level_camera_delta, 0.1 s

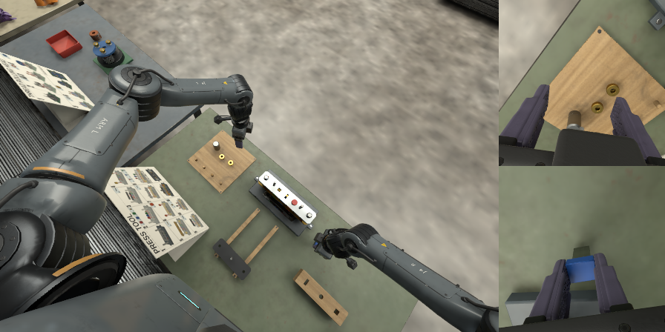R 284 874 -1, 0 100 0, -58 0 -81, 29. L -33 776 436, 0 100 0, -24 0 -97, 72. Base. Camera 938, 0 93 36, 100 0 0

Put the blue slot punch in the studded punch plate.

R495486502500501500471 L500500500500500500500 B500500500
